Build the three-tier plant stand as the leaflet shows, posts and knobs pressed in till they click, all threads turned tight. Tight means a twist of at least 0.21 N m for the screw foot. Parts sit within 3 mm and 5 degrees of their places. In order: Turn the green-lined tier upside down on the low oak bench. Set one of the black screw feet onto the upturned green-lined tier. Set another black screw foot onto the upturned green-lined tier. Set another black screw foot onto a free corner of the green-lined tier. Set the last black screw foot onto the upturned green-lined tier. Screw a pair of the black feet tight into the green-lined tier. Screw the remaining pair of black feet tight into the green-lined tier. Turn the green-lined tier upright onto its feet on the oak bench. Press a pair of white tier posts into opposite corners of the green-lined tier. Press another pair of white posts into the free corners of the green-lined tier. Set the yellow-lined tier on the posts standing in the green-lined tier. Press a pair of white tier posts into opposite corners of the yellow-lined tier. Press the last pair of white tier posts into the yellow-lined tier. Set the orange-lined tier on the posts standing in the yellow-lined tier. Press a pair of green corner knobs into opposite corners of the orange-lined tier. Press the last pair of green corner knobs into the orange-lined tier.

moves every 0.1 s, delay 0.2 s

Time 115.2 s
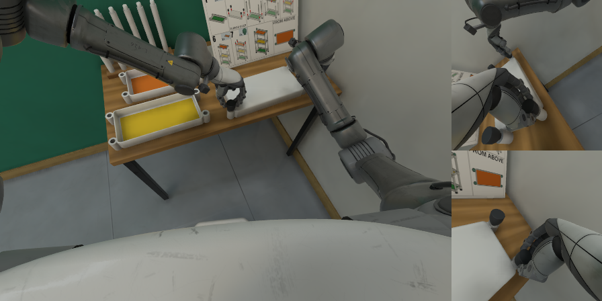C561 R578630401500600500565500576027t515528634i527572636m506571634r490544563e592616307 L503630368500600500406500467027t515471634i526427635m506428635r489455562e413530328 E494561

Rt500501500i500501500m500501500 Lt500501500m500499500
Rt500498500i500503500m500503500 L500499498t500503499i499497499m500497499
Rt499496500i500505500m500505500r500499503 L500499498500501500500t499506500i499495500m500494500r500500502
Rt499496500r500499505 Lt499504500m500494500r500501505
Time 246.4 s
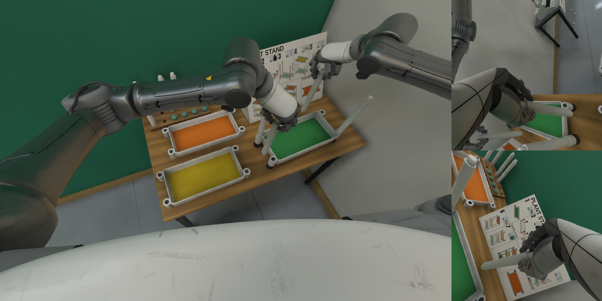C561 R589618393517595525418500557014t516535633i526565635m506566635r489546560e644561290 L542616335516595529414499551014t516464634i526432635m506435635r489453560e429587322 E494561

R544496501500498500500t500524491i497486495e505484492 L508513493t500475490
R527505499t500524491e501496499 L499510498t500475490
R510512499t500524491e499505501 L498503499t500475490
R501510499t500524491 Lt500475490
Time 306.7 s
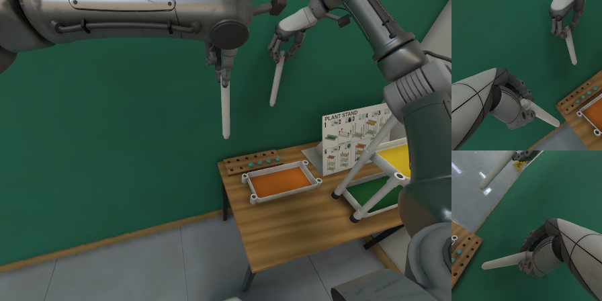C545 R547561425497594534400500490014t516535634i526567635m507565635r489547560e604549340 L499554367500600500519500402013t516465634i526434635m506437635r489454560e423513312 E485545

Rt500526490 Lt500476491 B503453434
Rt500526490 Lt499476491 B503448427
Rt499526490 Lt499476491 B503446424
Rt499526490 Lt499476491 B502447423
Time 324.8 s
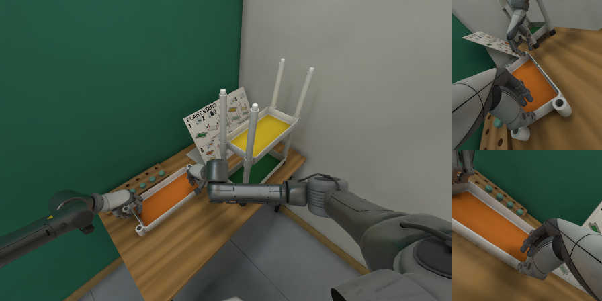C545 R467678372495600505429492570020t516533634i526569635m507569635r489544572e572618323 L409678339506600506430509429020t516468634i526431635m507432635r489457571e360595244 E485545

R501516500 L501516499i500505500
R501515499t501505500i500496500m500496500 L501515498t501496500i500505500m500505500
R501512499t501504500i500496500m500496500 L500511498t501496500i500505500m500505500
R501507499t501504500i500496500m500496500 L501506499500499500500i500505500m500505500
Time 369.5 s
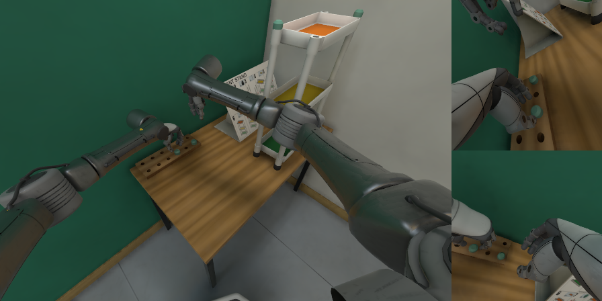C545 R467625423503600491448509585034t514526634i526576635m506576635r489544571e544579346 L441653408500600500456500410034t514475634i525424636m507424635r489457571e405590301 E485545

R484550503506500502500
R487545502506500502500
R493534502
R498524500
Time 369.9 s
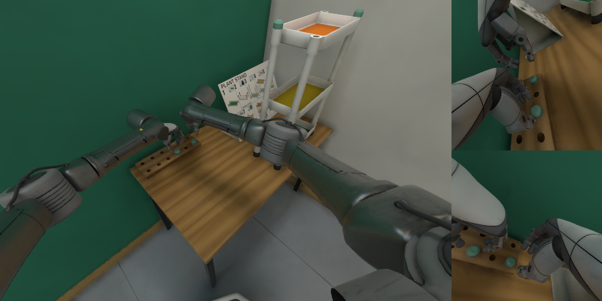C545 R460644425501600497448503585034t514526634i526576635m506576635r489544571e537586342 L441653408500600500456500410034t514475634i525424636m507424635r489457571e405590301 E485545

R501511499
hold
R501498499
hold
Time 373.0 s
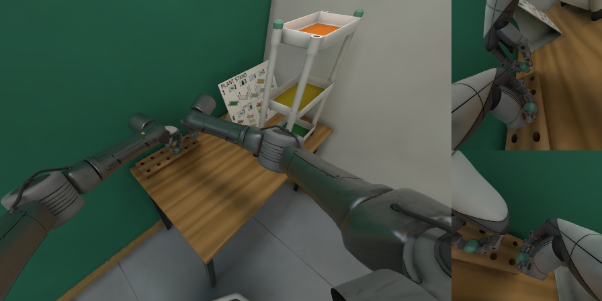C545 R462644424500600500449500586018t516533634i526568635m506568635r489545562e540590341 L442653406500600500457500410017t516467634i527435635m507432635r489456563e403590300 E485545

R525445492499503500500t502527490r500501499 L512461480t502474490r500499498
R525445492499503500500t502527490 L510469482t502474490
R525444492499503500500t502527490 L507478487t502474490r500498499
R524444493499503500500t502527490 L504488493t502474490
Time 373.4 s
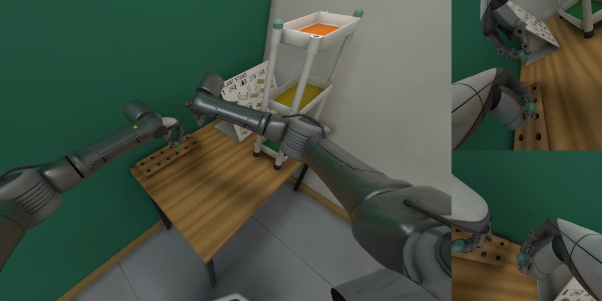C545 R472622422500600501453499588018t516533634i526568635m506568635r489546560e555583345 L446638400500600501457500410018t516467634i527435636m507432635r489455561e395587298 E485545

R524444493499503500500t502527490 Lt502474490
R524444492499502500500t502527490e518473506 Lt502474490
R525444492499502500500t502527490e518472505 Lt502474490
R524443492499503500500t502527490e516470504 Lt502474491
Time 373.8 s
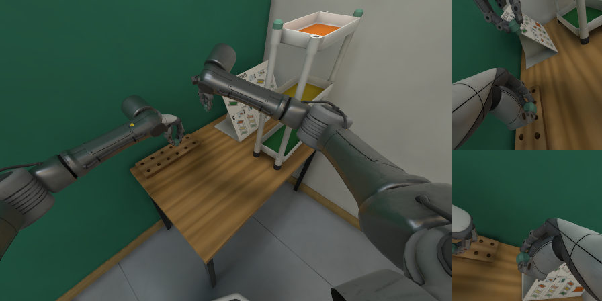C545 R482600419500600501457499590018t516533634i526568635m506568635r489546560e564574348 L447635398500600500457500410018t516467634i527435636m507432635r489453560e394586297 E485545

R524445492499503499500t501527490 Lt502474491m500514494
R522448493500503499500t501527490 Lt502474490
R519455494t501527490 Lt502474490
R515465495499502500500t501527490 Lt502474490m499514494
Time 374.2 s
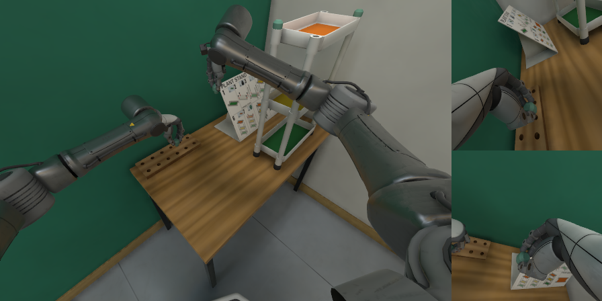C545 R492578417500600501460499592018t516533634i526568635m506568635r489546560e571563349 L447635398500600500457500410018t516467634i527435636m507432635r489453560e394586298 E485545

R510476496t501527490 Lt502474490
R505487497t501527490 Lt502474490
Rt501527490 Lt502474490
Rt501527490 Lt502474490
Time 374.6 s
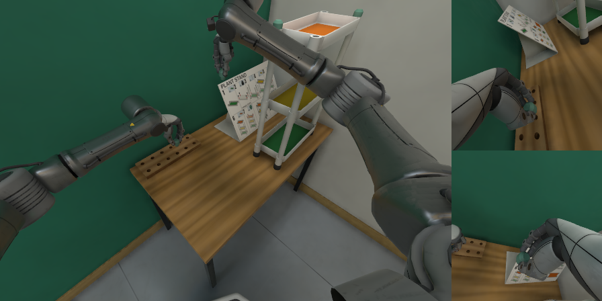C545 R496568415500600500462500593018t516533634i526568635m506568635r489546560e574557349 L447635398500600500457500410018t516467634i527435636m506432635r489453560e394586298 E485545

Rt501527490 Lt502474490
Rt501527490 Lt502474490
Rt501527490 Lt502474490
R499499499t501527490 Lt502474490
Rt501527490 Lt502474490
Rt501527490 Lt502474490i496515494
R500499499t501527490 Lt502474490
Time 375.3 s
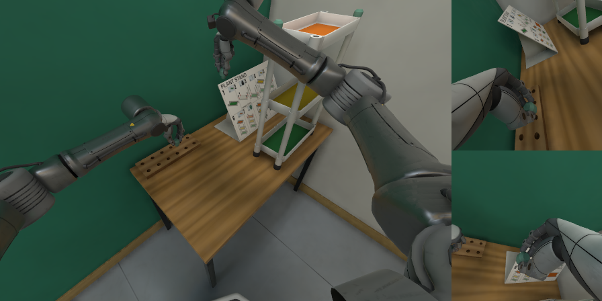C545 R496568415500600500462500593018t516533634i526568635m506568635r489546560e573557349 L447635398500600500457500410018t516467634i527435636m506432635r489453560e394586298 E485545

Rt501527490i497486495 Lt502474490
Rt500527490 Lt502474490
R500497499t500527490 L500497499t502474490
R500492499t500527490e498492500 L500491499t502474490e503492502
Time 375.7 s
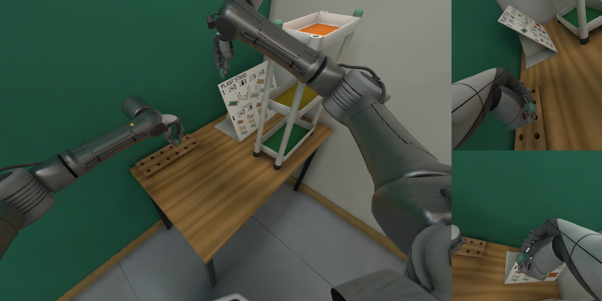C545 R496568416500600500462500593018t516533634i526568635m506568635r489546560e573557349 L447635398500600500457500410018t516467634i526435635m506432635r489453560e394586298 E485545

R500483498t500527490e498484500 L500483499t502473490e503483502
R500475498t500527490e497477500 L500475499t502473490e503476502
R500471498t500527490e496475501 L500471498t502474490e502475502
R499470499t500527490e496474501 L500470499t502474490e502475502
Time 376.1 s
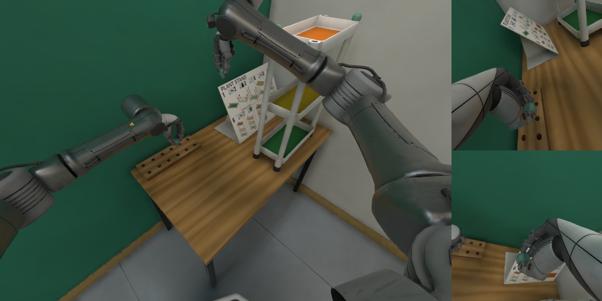C545 R496568415500600500462500593018t516533634i526568635m506568635r489546560e573557349 L447635398500600500457500410018t516467634i526435635m506432635r489453560e394586298 E485545

R499475499t500527490e497477501 L500475499t502474490e502477502
R500479499t500527490e497480500 L500479499t502473490e503479502
R501479499t500527490e498480500 L500479499t502473490e503479502
R500478498t500527490e498480500 L500478499t502474490e503479502
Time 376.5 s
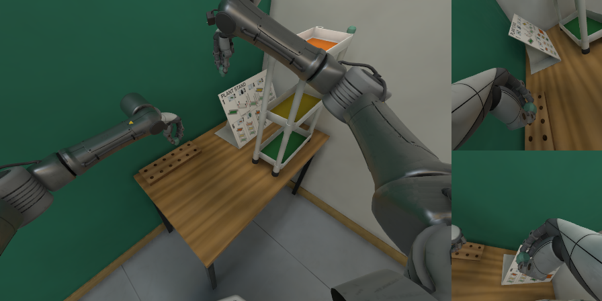C545 R496566416500600500462500593018t516533634i526568635m506568635r489546560e573556349 L447633398500600500457500410018t516467634i526435635m506432635r489453560e393585298 E485545

R500480498t500527490e497481500 L500479498t502474490e503480501
R500485498t499527490e498484500 L500484498t502474490e504482501
R500492499t499527490 Lt501474490
Rt499527490 Lt501474490
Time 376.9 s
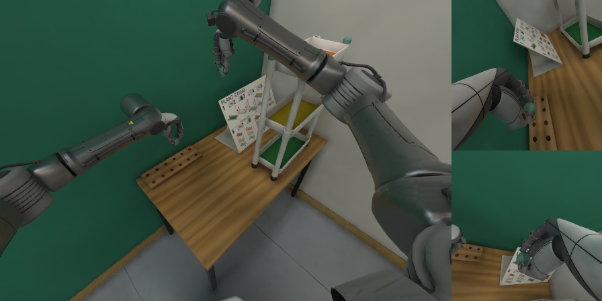C545 R496567415500600500462500593018t516533634i526568635m506568635r489546560e573557349 L447634398500600500457500410018t516467634i526435635m506432635r489453560e394585298 E485545

Rt499527490 Lt501473490
Rt499527490 Lt501473490
Rt499527490 Lt501473490
Rt499527490 Lt501474490
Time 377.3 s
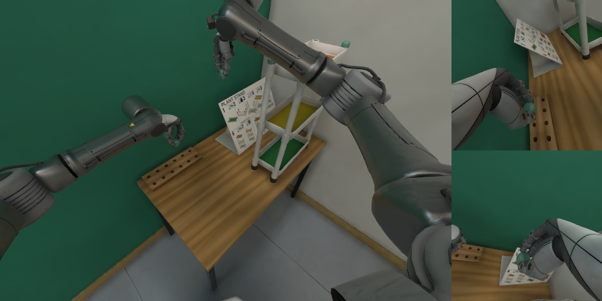C545 R496568415500600500462500593018t516533634i526568635m506568635r489546560e573557349 L447635398500600500457500410018t516467634i526435635m506432635r489453560e394586297 E485545

Rt499527490 Lt501474490 B503493500
Rt499527490 Lt501474490 B508481500
Rt499527490 Lt501473490 B514467500
Rt499527490 Lt501473490 B518455500
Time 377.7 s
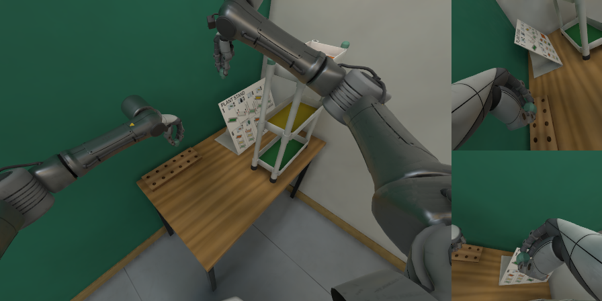C545 R497567416501600500462500593018t516533634i526568635m506568635r489546560e575557350 L448635399501600500457501410018t516467634i526435635m506432635r489453560e395586299 E485545

Rt498527490 Lt501474490 B522447499
Rt498527490 Lt501474490 B524442499
Rt498527490 Lt501474490 B524442499
Rt498527490 Lt501474490 B522445500
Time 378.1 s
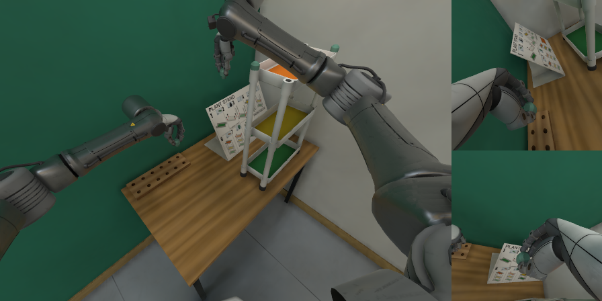C545 R496568416500600500462500593018t516533634i526568635m506568635r489546560e573557349 L447635398500600500457500410018t516467634i526435635m506432635r489453560e394586297 E485545

Rt498527490 Lt501474490 B519453500
Rt498527490 Lt501474491 B515464500
Rt498527490 Lt501474491 B510477499
Rt498527490 Lt500474491
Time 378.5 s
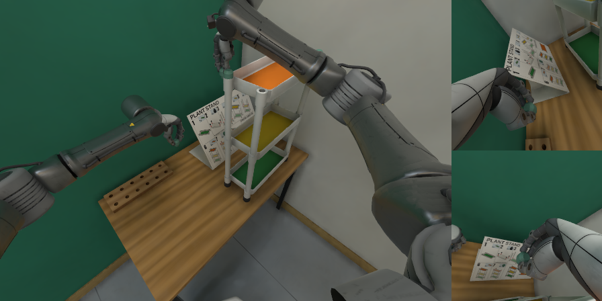C545 R496568415500600500462500593018t516533634i526568635m506568635r489546560e572557348 L446635398500600500457500410018t516467634i526435635m506432635r489453560e392586296 E485545

Rt498527490 Lt500473490i497514495
Rt498527490 Lt500473490
Rt498527490 Lt500473490
Rt498527490 Lt500473490
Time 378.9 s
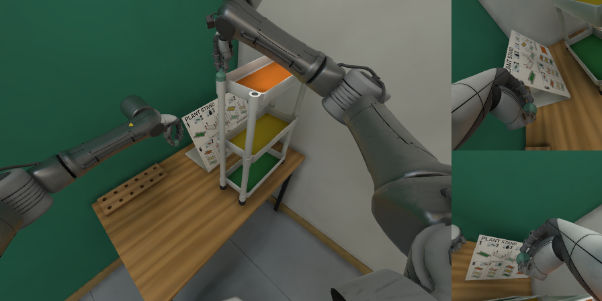C545 R496568415500600500462500592018t516533634i526568635m506568635r489546560e574557349 L447635398500600500457500410018t516467634i526435635m506432635r489453560e394586297 E485545

Rt497526490 Lt500473490
R500499499t497526490 Lt500473490
Rt497527490 Lt500473490
Rt497526490 L499498498t500473490
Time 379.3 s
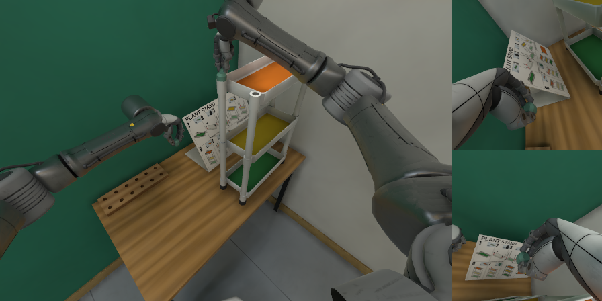C545 R496568416500600500462500593018t516533634i526568635m506568635r489546560e573557349 L447635398500600500457500410018t516467634i526435635m506432635r489453560e393586297 E485545

Rt497526490 Lt500473490
Rt497526490 Lt500473490
R506497502500498500500t497526490 L504494496t500473490
R514494508500494500500t497526490 L509486490500501500500t500473490
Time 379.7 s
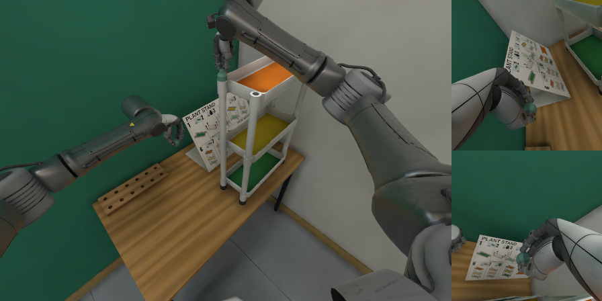C545 R496568415500600500462500593018t516533634i526568635m506568635r489546560e573557349 L447635398500600500457500410018t516467634i526435635m506432635r489453560e394586297 E485545

R526491515500489500500t497526490 L517476484500502500500t500473490
R536488521500485500500t497526490 L524467479500503500500t500473490
R544485526500483500500t496526490 L529461475500504500500t500473490
R547484529500481501500t496526490 L531458472500504500500t499473490
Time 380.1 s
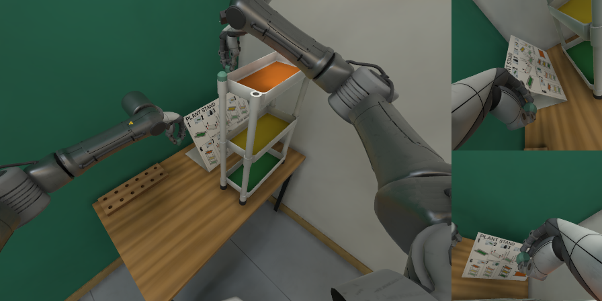C545 R506565422501600499450501586018t516533634i526568635m506568635r489546560e578555348 L453627393500600500455500411018t516467634i526435635m506432635r489453560e392584297 E485545

R548484530501480501500t496526490 L531458471499504500500t499473490
R548484530501480500500t496526490 L531457472499504500500t499473490
R541485525501483500500t496526490 L527461475499504500500t499473490
R531487518501488500500t496526490 L521470480499503500500t499473490
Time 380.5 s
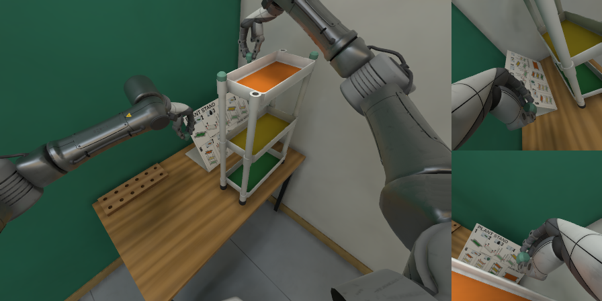C545 R525559435500600499428500569018t516533634i526568635m506568635r489546560e579546348 L466610382500600501450500413018t516467634i526435635m506432635r489453560e391578299 E485545

R525489512501492499500t496526490 L517476483499503500500t499473490
R523489511501494499500t496526490 L516478485t499473490e504487506
R525486506501499499500t496526490 L518473483500503499500t499473490
R529480498501508499500t496526490e497490499 L524465477500504499500t499473490
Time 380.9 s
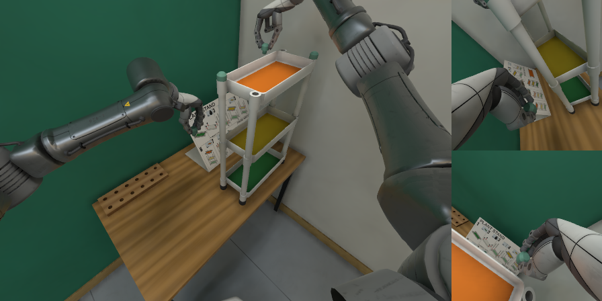C545 R537555442499600499419500558018t516533634i526568635m506568635r489546560e569534349 L474599375499600500447500415018t516467634i526435635m506432635r489453560e392572302 E485545

R531478492501516499500t496526490 L530459472500504500500t499473490
R528481490500518499500t495526490 L533456471499504500500t499473490
R518492491500514499500t495526490 L533456472499504500500t499473490
R507506494500508500500t495526490 L531456473499504500500t499473490
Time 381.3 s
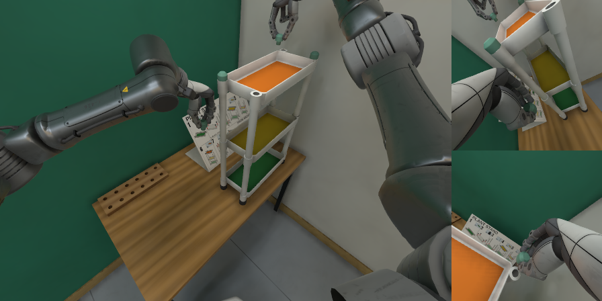C545 R549547442500600500430500571018t516533634i526568635m506568635r489546560e576534348 L485584366500600500442500418018t516467634i526435635m506432635r489453560e396563306 E485545

R500512497t495526490 L531456476500506500500t499473490
R499507498t495526490 L534455482500508500500t499473490
Rt495526490 L536455491500510500500t498473490
Rt495526490 L538455500500513500500t498473490
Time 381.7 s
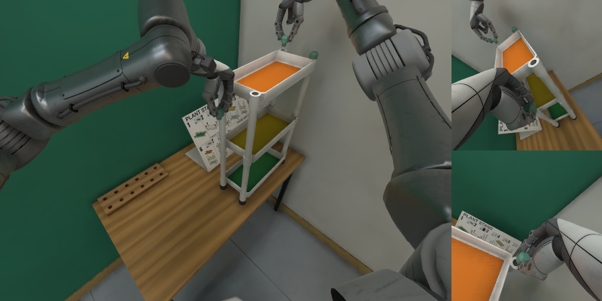C545 R551550441500600500435500576018t516533634i526568635m506568635r489546560e581539347 L499566357500600500436500423018t516467634i526435635m506432635r489453560e406551311 E485545

Rt495526490 L537457506500514499500t498473490
Rt495526490m500489495 L534462510500514499500t498473490
Rt495526490 L525477509500511499500t498473490
Rt495526490 L513498504t498473490
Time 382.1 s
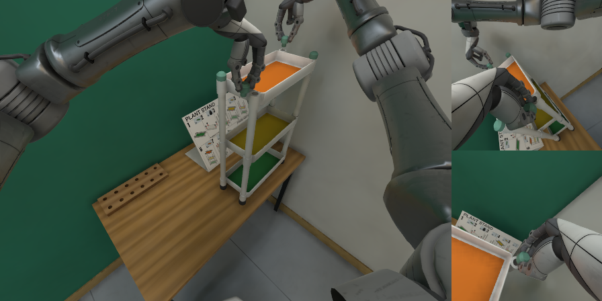C545 R551550441500600500435500576018t516533634i526568635m506568635r489546560e581539347 L514549359500600500423499437018t516467634i526435635m506432635r489453560e420538316 E485545

Rt494526490 L503509500501502499500t498473490
Rt494526490 Lt498473490
Rt494526490 Lt498473490
Rt494526490 Lt498473490
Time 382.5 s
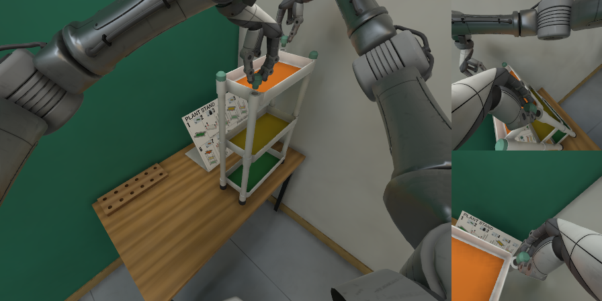C545 R550550441500600500435500576018t516533634i526568635m507568635r489546560e581539347 L518550361500600500419500441018t516467634i526435635m506432635r489453560e424539317 E485545

Rt494526490 Lt498473490
Rt494526490 Lt498473490
Rt494526490 L498500499t498474490
Rt494526490 Lt498474490
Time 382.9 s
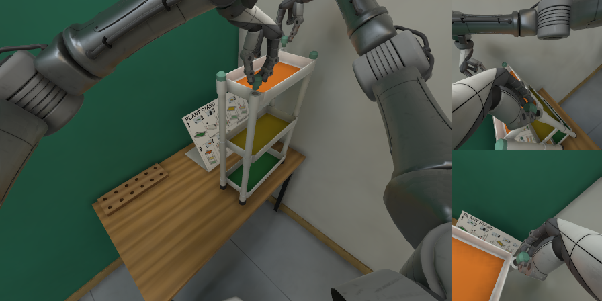C545 R551550441500600500435500576018t516533634i526568635m507568635r489546560e581539347 L518550361500600500419500441018t516467634i526435635m506432635r489453560e424539317 E485545

Rt494526490 Lt498473490
Rt494526490 L499499498t497474490
Rt494526490 Lt497474490m500514493
Rt494526490 Lt497474490
Rt494526490 Lt497474490
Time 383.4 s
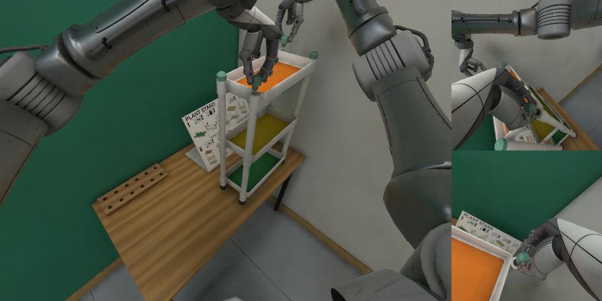C545 R550550441500600500435500576018t516533634i526568635m507568635r489546560e581539347 L518550361500600500419500441018t516467634i526435635m506432635r489453560e423539317 E485545

R499500498t494526490 L500500497t497473490m500513494
R498501498t494526490 Lt497473490
R498503498t493526490 L501502497t497473490
R499504497t493526490 L500504498t497473490
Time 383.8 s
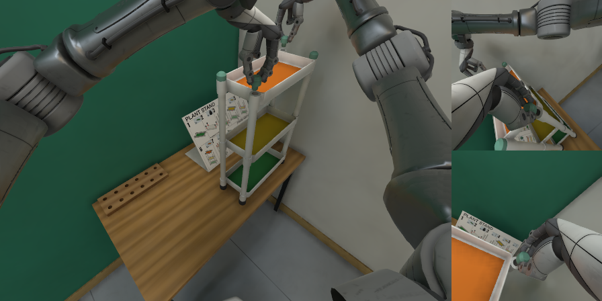C545 R551550441500600500435500576018t516533634i526568635m507568635r489546560e581539347 L518550361500600500419500441018t516468634i526435635m507432635r489453560e423539317 E485545

R500505497t493526490 L499505498t497473490
R499504498t493526490 L499505498t497473490
R499504498t493526490 L499505498t497473490
R499504497t493526490 L499505498t497473490
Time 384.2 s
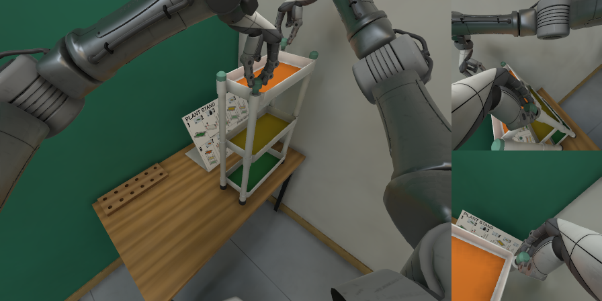C545 R550552441500600500435500576018t516533634i526568635m507568635r489546560e582541347 L518552360500600500419500441018t516468634i526435635m507432635r489453560e423541317 E485545

R499503497t493526490 Lt497473490
Rt493526490 Lt497473490
R499499498t493526490 Lt497473490
Rt493526490 Lt497473490
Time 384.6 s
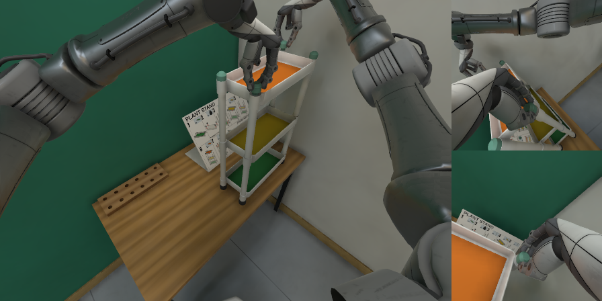C545 R550554441500600500435500576019t516533634i526568635m507568635r489546560e582543347 L518554360500600500419500441018t516468634i526435635m507432635r489453560e423542317 E485545

Rt493526490 Lt497473490
Rt493526490 Lt497473490
R499501498t494530487i497484494m500487494 L499501499t498469488i497516494m499515493
R499504497t494531487i497483494 L499505499t498469487
R499507497t494531487 L498508499t498468487i497517494
R499508498t494531487 L499509499t498469487m500516492
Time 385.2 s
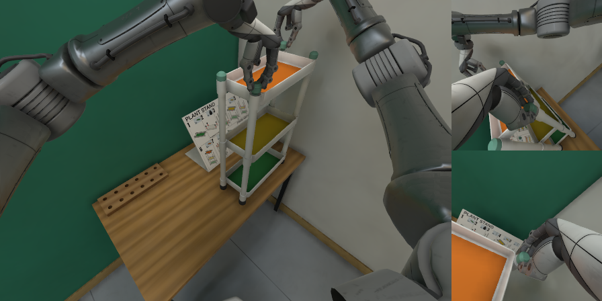C545 R550554441500600500435500576018t516533633i526568635m507568635r489546560e583544347 L518554360500600500419500441018t516467634i526435635m506432635r489453560e423542317 E485545

R499509498t494531487 L499509499t498469487
R499512499t494531487 L499512499t498469487
R499515500t494531488 L499515500t497469488
R499518500t503532487m498485494 L499518501t503468488m499515494
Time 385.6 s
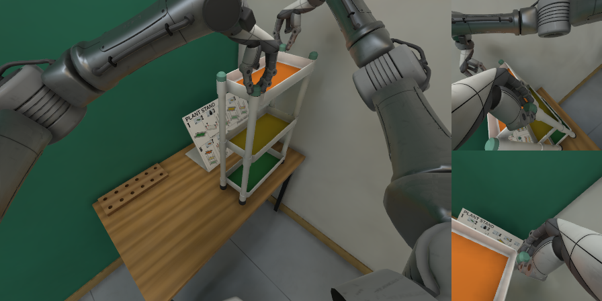C545 R550556441500600501435499576018t516533633i526568635m508568634r489546560e584546347 L518556361501600501419501441017t516467633i526435635m507432634r489453560e422544318 E485545

R499518500t503532487i497484494 L499518501t503468487
Rt503532487 Lt503468487
Rt503532487 L499517502t503468487
Rt503532487 Lt503468487
